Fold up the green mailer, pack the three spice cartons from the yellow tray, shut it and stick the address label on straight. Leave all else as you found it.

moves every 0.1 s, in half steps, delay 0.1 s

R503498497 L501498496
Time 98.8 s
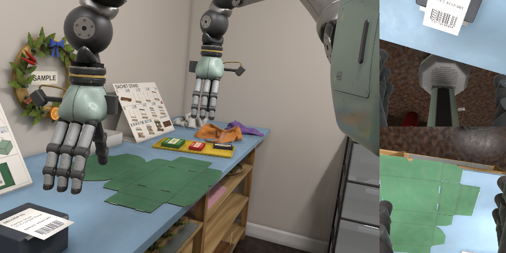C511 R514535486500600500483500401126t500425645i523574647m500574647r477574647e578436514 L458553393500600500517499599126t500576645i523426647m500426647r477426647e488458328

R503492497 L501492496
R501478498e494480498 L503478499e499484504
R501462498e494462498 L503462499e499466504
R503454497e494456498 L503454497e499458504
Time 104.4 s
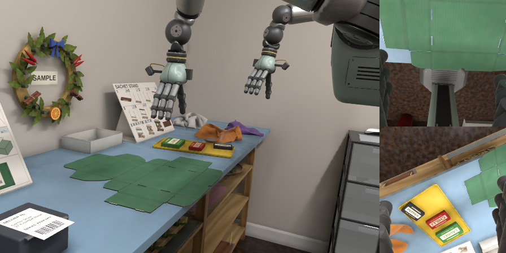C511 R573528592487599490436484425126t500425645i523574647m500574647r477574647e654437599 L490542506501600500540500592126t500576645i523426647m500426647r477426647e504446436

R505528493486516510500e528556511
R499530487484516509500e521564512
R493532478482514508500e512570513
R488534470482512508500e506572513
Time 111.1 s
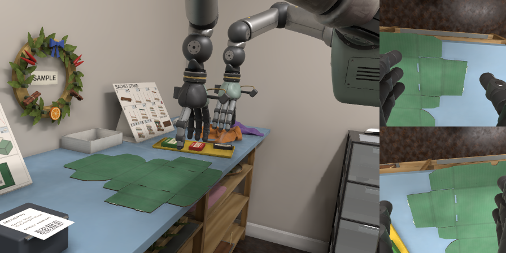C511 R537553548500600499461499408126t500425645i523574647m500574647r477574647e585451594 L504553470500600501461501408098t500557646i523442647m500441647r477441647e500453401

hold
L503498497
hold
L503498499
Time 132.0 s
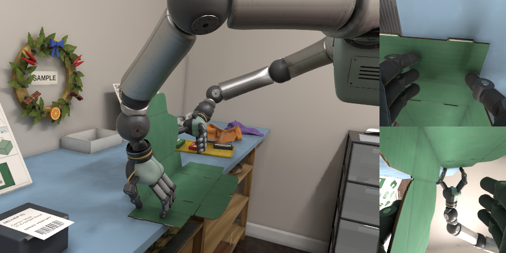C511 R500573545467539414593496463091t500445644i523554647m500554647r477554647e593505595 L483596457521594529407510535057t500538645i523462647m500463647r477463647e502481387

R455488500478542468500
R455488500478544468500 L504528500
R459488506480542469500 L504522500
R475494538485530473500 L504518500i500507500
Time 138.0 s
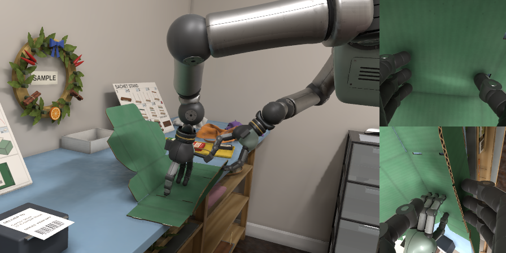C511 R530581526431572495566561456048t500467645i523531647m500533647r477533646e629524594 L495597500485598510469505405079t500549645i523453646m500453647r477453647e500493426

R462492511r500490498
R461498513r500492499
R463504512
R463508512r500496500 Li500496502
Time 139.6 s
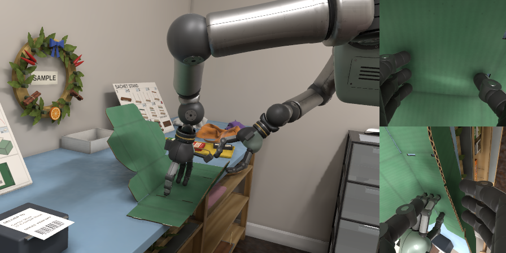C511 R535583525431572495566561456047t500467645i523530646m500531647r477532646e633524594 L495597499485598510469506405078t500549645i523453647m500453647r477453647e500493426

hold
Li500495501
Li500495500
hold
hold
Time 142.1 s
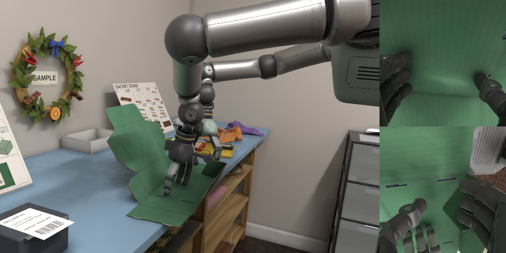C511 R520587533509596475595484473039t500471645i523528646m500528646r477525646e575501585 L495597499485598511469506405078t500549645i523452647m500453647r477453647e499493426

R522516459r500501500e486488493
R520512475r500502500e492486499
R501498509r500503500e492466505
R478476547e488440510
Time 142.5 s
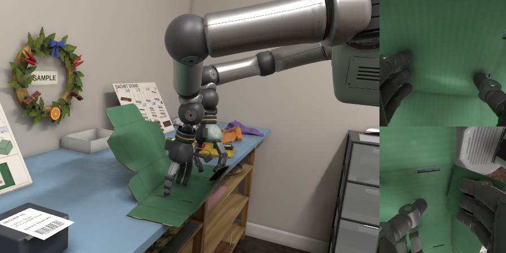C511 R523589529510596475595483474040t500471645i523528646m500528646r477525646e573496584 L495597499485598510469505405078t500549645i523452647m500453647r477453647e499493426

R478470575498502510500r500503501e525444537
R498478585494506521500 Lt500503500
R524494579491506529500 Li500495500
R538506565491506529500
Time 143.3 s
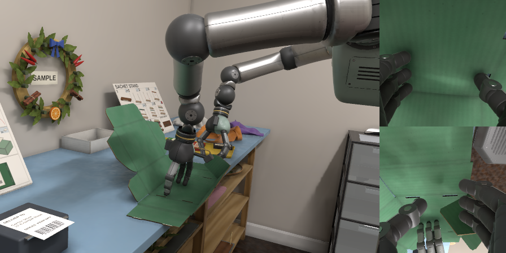C511 R526584552482590460594505467040t500471645i523528646m500528646r477528647e601491604 L495597500485598510469505405079t500549645i523453646m500453647r477453647e499493426

R484490530478500509500t500502499
R455496558487496500500t500505499i500498500m500498500r500497499
R435500570491494495500t500502500r500498500
R435502570494496493500t500501500i500499500m500499500r500500501
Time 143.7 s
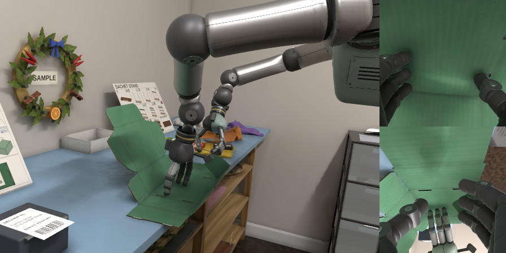C511 R520582561479582447595504468036t500473644i523528646m500527646r477526646e606492605 L495597500485598510469505405079t500549645i523453646m500453647r477453647e499493425

R459500547497498497500t500507498i500496499m500495499r500496499 Li500494501
R485498518t500500501i500498500m500498500r500498500
Rt500502500i500499500
R501498498t500507499i500496500m500497500r500496500
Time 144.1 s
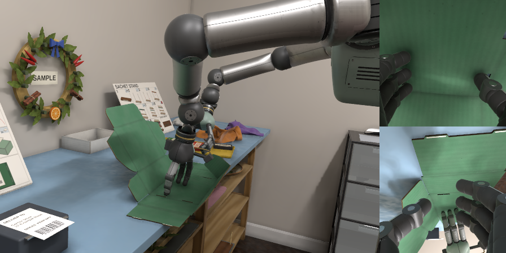C511 R513582569481581444595501469031t500476644i523525646m500524646r477524646e595491601 L495597500485598510469505405079t500549645i523453647m500453647r477453647e499493425

R498500499t500500501i500500501m500500501r500500501 Li500493500
R472512513501498496500m500501500r500501500
R443528528501496492500t500501500i500499500m500498500r500499500
R429532529501496492500t500500501i500499500m500499500r500499500e376502420
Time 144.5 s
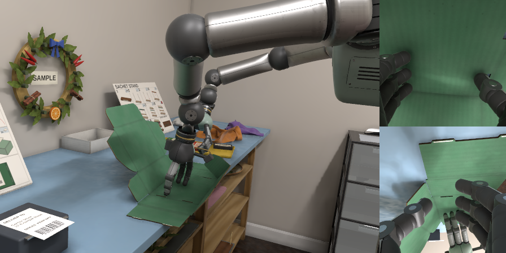C511 R507585572484581444596498471029t500477645i523524647m500524646r477523646e584492595 L495597500485598510469505405079t500549645i523453646m500453647r477453647e499493425

R438532522503496493500m500500501r500501500e386504410 Lt500502501
R444526519504496495500t500504499i500497500m500498500r500498500e399520398
R460516498t500500499i500499500m500499500r500499500
R480506473t500499500i500498500m500497500r500498500
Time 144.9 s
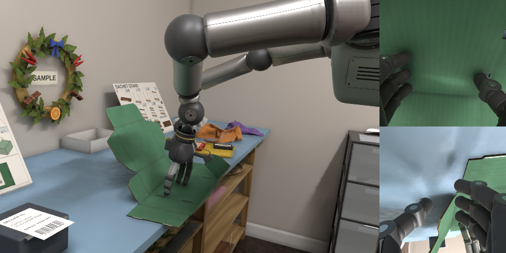C511 R495591575489583445596495474025t500479644i523522647m500522647r477522646e565494577 L495597499485598510469505405078t500549645i523452646m500453647r477453647e499493426

R493508461t500498500
R495508457m500499500 Li500494501
R497506456i500499500 Lt500503500
R503500456 Lt500503500
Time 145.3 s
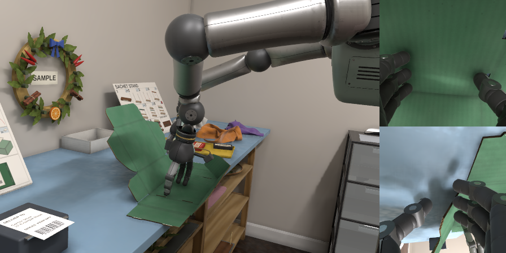C511 R494592568489583445596495473025t500478645i523521647m500521647r477521646e565495577 L495597499485598510469505405078t500549645i523452646m500453647r477453647e499493426

R523490466
R541482475501502503500e557496558
R550478480500502504500 Lt500504500
R553476477500502504500
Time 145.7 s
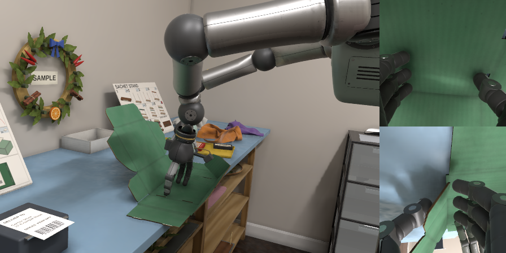C511 R500590561487583446596496472026t500477645i523521646m500521647r477521646e573493586 L495597499485598510469505405078t500549645i523452647m500453647r477453647e499493426

R548482469500504504500t500501500
R543488459502506507500 Li500494500
R532488450508506507500t500502500
R520486441515506506500
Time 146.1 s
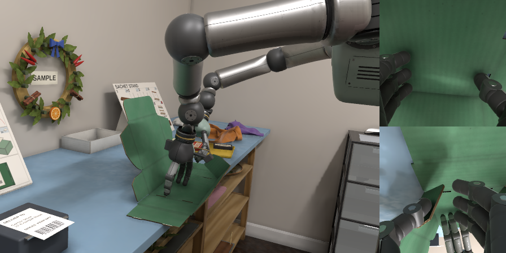C511 R509587554482583448595501469026t500476645i523521646m500521647r477521646e588493597 L495597500485598510469505405079t500549645i523452647m500453647r477453647e499493425

R504488437522506504500t500502500
R492492437529506502500t500502500
R477494442531504503500t500502500
R466494449529504502500
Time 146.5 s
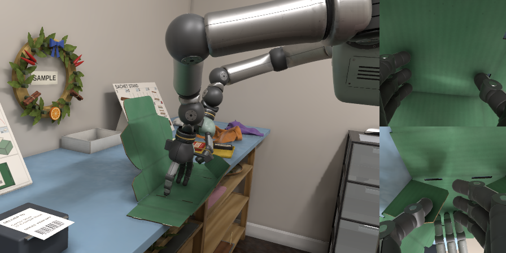C511 R510585542477591465593510465025t500478645i523521646m500521647r477521646e589493598 L495597500485598510469505405079t500550645i523453647m500453647r477453647e499493426

R457496460523502500500
R448498468517502500500
R445500477511502500500
R445502482507500498500
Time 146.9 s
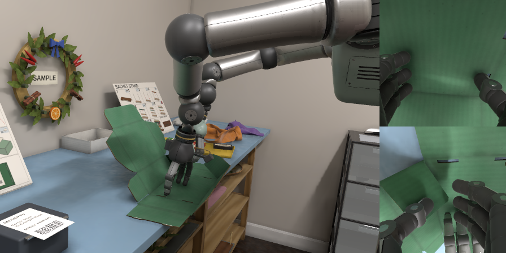C511 R500585534476595480592517466023t500479645i523521646m500521647r477521646e576492589 L495597500485598510469505405079t500549645i523452646m500453647r477453647e499493426

R456510488504500500500t500499501
R471514491
R514498507t500498501
R556478527498500499500t500498500e541482545
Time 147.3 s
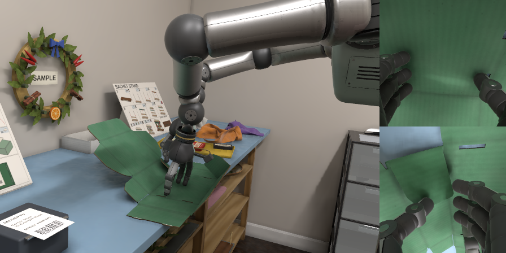C511 R492587532476596483593517466024t500479645i523521646m500521647r477521646e568492581 L495597499485598510469505405079t500549645i523452646m500453647r477453647e500493426

R569478549483498500500
R563490564466496500500
R550492561465494496500t500498500i500502500m500502500r500501500
R541490550475492493500t500499500i500501500m500501500
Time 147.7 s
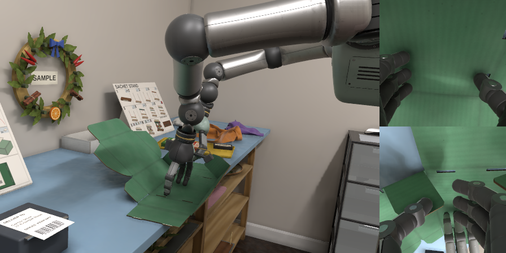C511 R507583544478591465594510466026t500477645i523521646m500521647r477521646e586491596 L495597500485598510469505405079t500549645i523452646m500453647r477453647e499493426

R536488541479492492500t500497500i500503500m500503500r500503500
R534490534482494491500 Li500494501
R522492521489496494500
R508496507494498498500
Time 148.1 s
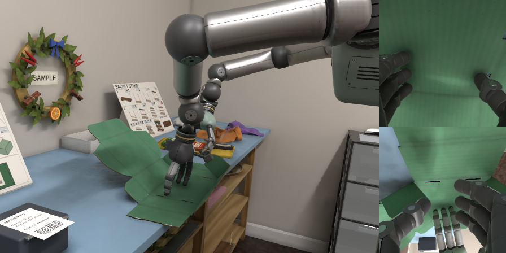C511 R513580552484587453595501469030t500475645i523523647m500523647r477523647e592490600 L495597500485598510469505405079t500549645i523452646m500453647r477453647e499493426

hold
Lt500503501
R501498498i500501500m500501500r500501500 L501514492
R501484498t500497500i500503500m500503500r500503500 L502490494
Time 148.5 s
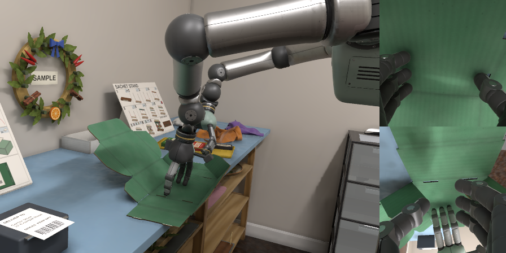C511 R514580552485586452595500470032t500474645i523524647m500524647r477524647e593490600 L495597499485598510469505405079t500549645i523452647m500453647r477453647e499493426

R501466496t500499500i500501500m500501500r500501500 L502462490500502500500t500501500i500498500m500501500r500501500
R502456494t500496500i500504500m500503500r500504500 L494448459502526501500t500495500i500502500m500504500r500504500
R505456491502500501500t500499500i500501500m500500499r500501500 L489454421502552501500t500494499i500506499m500505500r500505500
R502468477510500497500t500496500i500504500m500504500r500504500 L490466402501562503500i500508500m500505500r500505500
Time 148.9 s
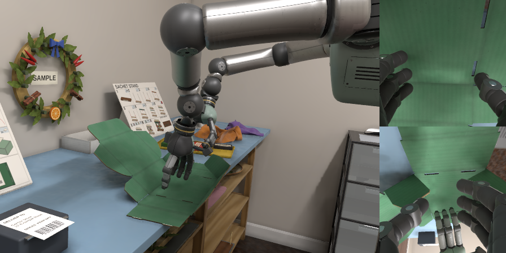C511 R514574552485586452595500470036t500472645i523526647m500526647r477526647e594487601 L494590494487598512456505410077t500549645i523450647m500454647r477454647e498489420

R492480463518500492500t500499500i500501500m500501500r500501500 L491470403502564505500i500510500m500505500r500505500e505464391
R487490450524498488500t500496499i500503500m500504500r500503500 L500480415504566512500i500505500m500505500r500505500e513468398
R484494447528498487500t500499500i500501500m500501500r500501500 L507488430508564518500t500497500i500505500m500505500r500505500
R483496442531498486500t500496500i500504500m500504500r500504500 L512490434509562521500t500497500i500505500
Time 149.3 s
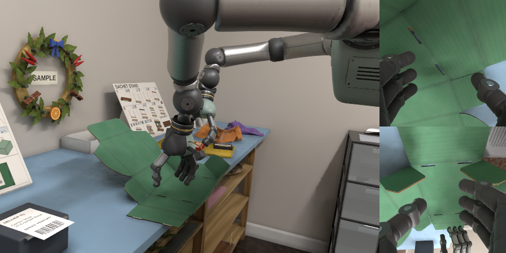C511 R511570542492594467595498470042t500469645i523529647m500529647r477529647e582483595 L494584473487597523416501446067t500545645i523459647m500461647r477461647e501480389

R485496443530500488500t500499500i500501500m500501500r500501500e406474433 L513490432509562521500t500495500m500504500r500504500
R487502448527500491500t500496500i500504500m500504500r500504500e416472432 L513490432509562521500t500495500i500505500
R489510455520500492500t500499500i500501500m500501500r500501500e430478435 L512490434509562521500t500495500i500505500m500504500r500504500
R491520462512500496500t500496500i500504500m500504500r500504500e449490447 L513488437509564521500t500495500
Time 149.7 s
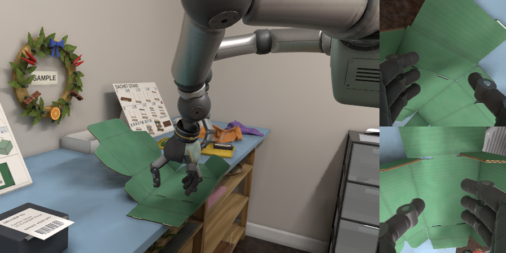C511 R509570532499599485595497470046t500467645i523531647m500531647r477532647e569478585 L496582460485593534402491483059t500541645i523463647m500464647r477464647e508479371

R492528469505500498500t500499500i500501500m500501500r500501500 L514490439509560521500t500495500i500504500m500504500r500504500
R496536475t500496500i500504500m500504500r500504500 L540512451503540520500t500495500i500504500m500504500r500504500
R497542480t500499500i500501500m500501500r500501500 L568532461496518522500t500495500i500505500m500505500r500505500
R497550486t500496500i500504500m500504500r500504500 L586546470494504521500t500495500i500505500m500505500r500505500
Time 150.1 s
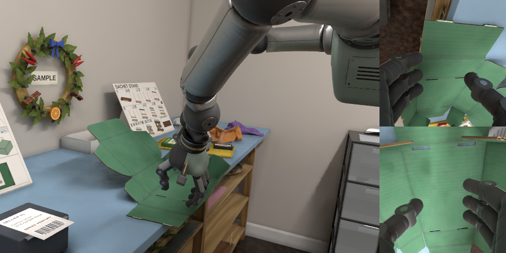C511 R507577526501599489595496470051t500465645i523534647m500534647r477534647e561479576 L502583448485589543405475518050t500536645i523468647m500468647r477468647e523479353

R499558491t500499500i500501500m500501500r500501500 L588546477492496521500t500495500
R501564496501500503500t500495500i500504500m500504500r500504500 L561530508492494521500t500498500i500501500m500501500r500501500
R503566499t500493500i500506500m500507500r500506500 L528512545492494521500t500496499i500503499m500503499r500503499
R502558501t500490500i500510500m500510500r500510500 L510504566492494521500t500499500i500501500m500501500r500501500
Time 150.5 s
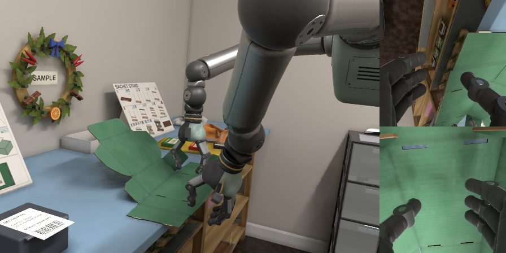C511 R506590524500599489595497470056t500462645i523537647m500536647r477537647e559486572 L516591447470588537409462518042t500532645i523472647m500472647r477472647e526486351

R501544503t500490500i500510500m500510500r500510500 L506502569492494521500t500499500
R502522501 L505498544495496513500t500499500m500499500r500499500
R504512500t500492500
Rt500491500i500505500
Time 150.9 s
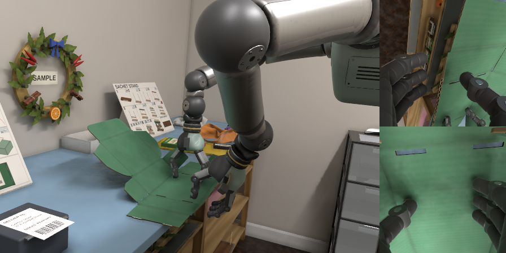C511 R506596524499599490595497470072t500457645i523544646m500547647r477547647e559491569 L517591458459586532413453516040t500531645i523473647m500472646r477472646e514494367

Rt500490500 L500500500
Rt500490500i500507501
Rt500490500i500508501 L501500503
Rt500490500i500508501
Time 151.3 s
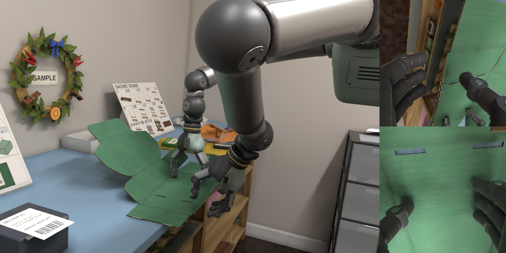C511 R506597524499600490595498470076t500453645i523544646m500547647r477547647e559491569 L517591458459586532413453516040t500530645i523473647m500472646r477472646e514494367

R506514500t500492500i500508501 L497494501
R506516500i500508501 L490490505501502498500
Ri500509501 L472488513500506483500e484468513
R506518500t500495500 L456488515499508468500e479452516
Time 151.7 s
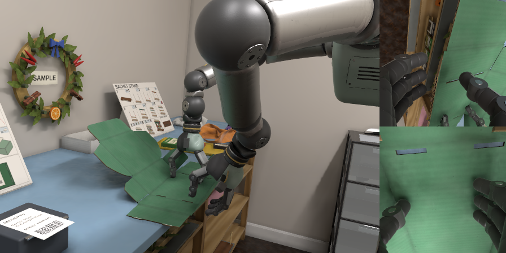C511 R505597524500600490595497470081t500448645i523545646m500547647r477547647e558491569 L514590459465587534412457518040t500530645i523473647m500472646r477472646e513491368

Rt500496500i500510501 L449486515498508461500
Rt500497500i500510501 L451486516496510458500
Ri500510501 L457486524495510462500r500502500
Ri500511501 L462484533494510466500
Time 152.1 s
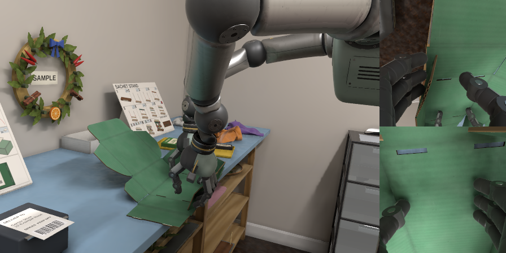C511 R505597524500600491595497470081t500449645i523546646m500547647r477547647e558491568 L504588462493594534405484525040t500530645i523473647m500472646r477470647e509483372

Rt500498500 L472482545492508471500
Ri500511501 L486484555488508476500r500505499
Ri500511501 L500490558484508481500
Rt500498501i500512501 L512496560483506483500r500505499
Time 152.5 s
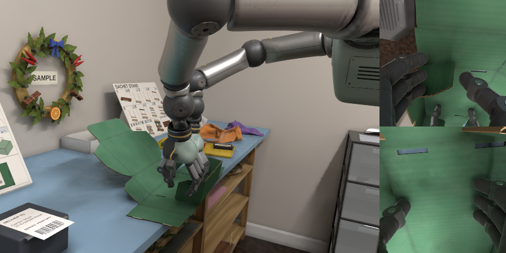C511 R505597524500600491595497470080t500449645i523546646m500547647r477547647e558491568 L501585472513596525405505532040t500530645i523473647m500472646r477471647e501481388

L525504554486504486500
Rt500498501 L533512549487502489500
Rt500498500 L541518539489502494500e492510567
L543520533494502498500r500499500e496512550
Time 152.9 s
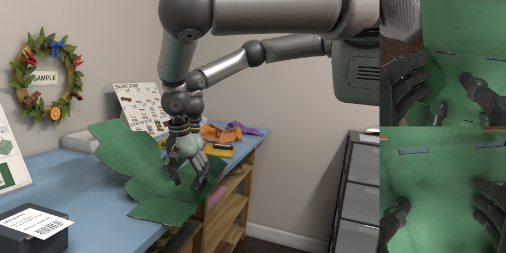C511 R505596524500600491595497470079t500450645i523547647m500547647r477547647e558491568 L506587481522596516407516533040t500530645i523473647m500472646r477475646e498482402

Ri500512500 L535518520r500498501e499514532
L523512507
Rt500499500 L487492489r500497501
L451472471502500501500
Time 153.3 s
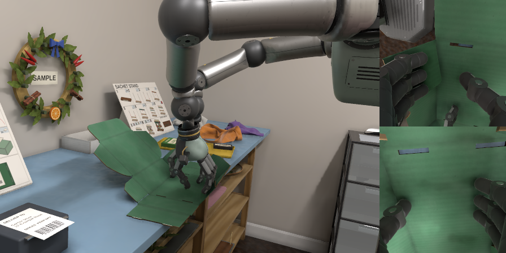C511 R505596524500600490595497470079t500450645i523547647m500547647r477547647e558491568 L512590484523596514407517533040t500530645i523473647m500472646r477474646e498485409

L442468449510496508500r500497500
Ri500513500 L456480430520494516500r500498500
L475494424523494519500r500499500
L494504430523494517500
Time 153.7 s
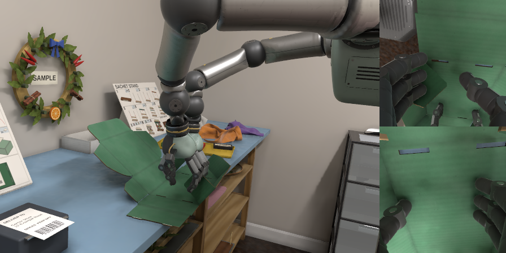C511 R505596524500600491595497470079t500451645i523548647m500547647r477547647e558491568 L501585470513596526405504531040t500530645i523473647m500472646r477472647e502481386

L503502452527494508500
L503494475530496499500
L500488489534496496500
L495488490533498493500t500499500i500501500m500501500r500502500
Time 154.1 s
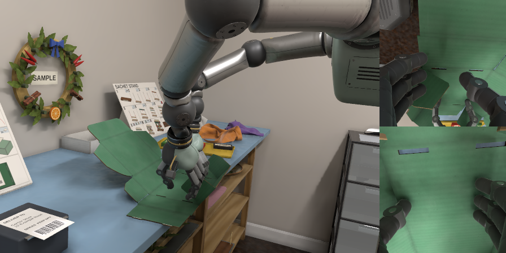C511 R505596524500600491595497470079t500450645i523548647m500547647r477547647e558491568 L501584463509589544404496528040t500530645i523473647m500472646r477472647e510483370

L463492486522500493500r500501500
L426498481509502493500t500494499i500504499m500503500r500503499e492496510
R511518500t500500501 L411500482503504493500t500498500i500503500r500503500e479492528
L410502483501506492500t500498500m500501500r500502500e472496541
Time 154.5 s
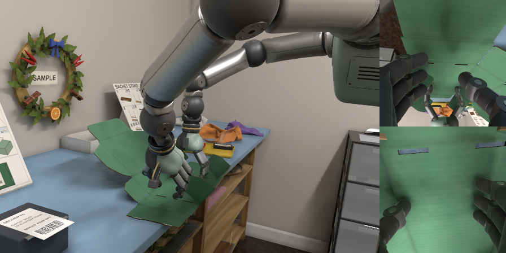C511 R505596524500600491595497470079t500450645i523548647m500547647r477547647e558491568 L490583460513582556404496528036t500528644i523475647m500474646r477474646e515483363

L418510491497508486500t500491498i500506499m500505499r500506499e464502563
L425520500494512483500t500498501i500503500m500502500r500502500e450506594
L434530510491516479500t500499500m500501500r500501500
L443532515489516479500t500496500i500503500m500503500r500503500
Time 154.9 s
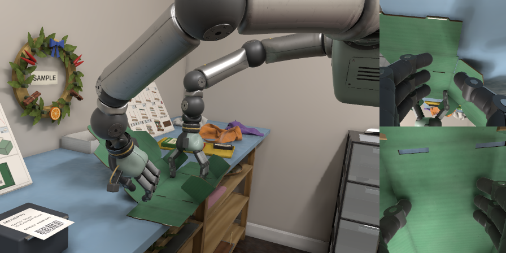C511 R505596524500600491595498470079t500450645i523550647m500547647r477547647e558491569 L471587458529581551408510537030t500524644i523479647m500477646r477477646e503484383

Ri500510500 L461520513492510486500t500499500i500499500m500501500r500501500
Ri500509500 Lt500498500i500501500
Rt500499500 L499500497t500501501i500498500m500500501
Ri500507500 Li500499500
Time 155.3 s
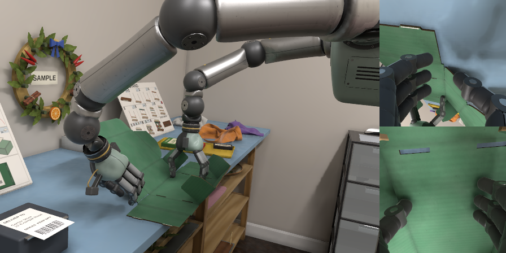C511 R505596524499600491595498470078t500451645i523550647m500547647r477547647e558491569 L466590459537580547410517541027t500522644i523479647m500478646r477479646e500487396

Li500501500
Ri500507500 L492506505498502495500t500499500i500501500
L476518508493506489500t500496499i500503500m500502499r500501500e492520595
Rt500501500i500507500 L467524509492510486500t500499500i500501500m500502500e498538625
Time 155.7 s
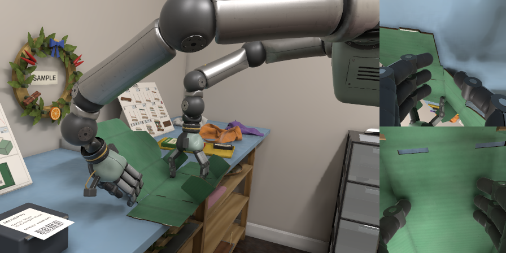C511 R505597524500600491595497470080t500450645i523549646m500547647r477547647e558491569 L463592460541579545412522542027t500523645i523480647m500478647r477479646e498488406

L467518513493510489500i500499500e513558618
Ri500506500 L490510526i500499500e514546578
Ri500505500 L510504536498502499500e508518535
Ri500504501 L519504535e504506518
